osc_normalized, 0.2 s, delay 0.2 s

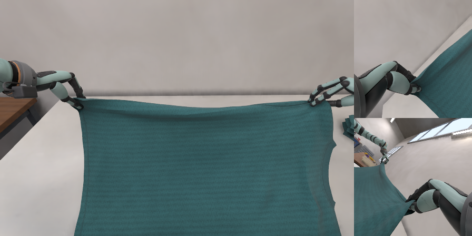R 568 -347 1055, 35 61 -71, 35 61 71, 0, tips 9 34 104, 18 38 104, 3 42 107. L 567 240 1055, 20 -23 -95, -94 21 -25, 0, tips 13 -30 106, 18 -42 105, 4 -39 105. Base. Head 0 25. Camera 210 0 1289, 78 0 -62, 0 -100 0

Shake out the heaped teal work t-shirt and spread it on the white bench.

[0.000, 0.000, 0.000, 0.000, 0.000, 0.000, 1.00, 0.000, 0.000, 0.000, 0.000, 0.000, 0.000, 0.000, 0.000, 0.000, 0.000, 0.000, 0.000, 0.000, 0.000, 0.000, 1.00, 0.000, 0.000, 0.000, 0.000, 0.000, 0.000, 0.000, 0.000, 0.000, 0.000, 0.000, 0.000, 0.000, 0.000]
